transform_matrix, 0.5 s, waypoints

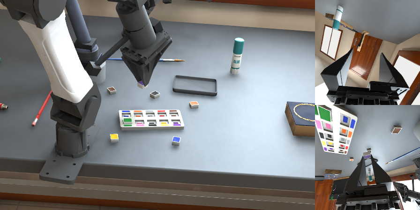R 160 -88 64, 27 38 -88, -81 59 0, 18. L 281 348 131, 85 -37 -38, 33 93 -16, 75. Camera 334 -1135 630, -11 85 -51, 98 17 7
right matrix: -0.519 -0.811 0.271 0.160 -0.715 0.585 0.381 -0.088 -0.468 0.004 -0.884 0.064; gripper: 0.018
left matrix: -0.410 0.332 0.849 0.281 -0.006 0.930 -0.367 0.348 -0.912 -0.156 -0.379 0.131; gripper: 0.075

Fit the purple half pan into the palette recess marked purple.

right matrix: -0.100 -0.994 0.054 0.221 -0.878 0.113 0.465 -0.118 -0.468 -0.001 -0.883 0.064; gripper: 0.017
left matrix: -0.410 0.332 0.849 0.281 -0.007 0.930 -0.367 0.348 -0.912 -0.156 -0.379 0.131
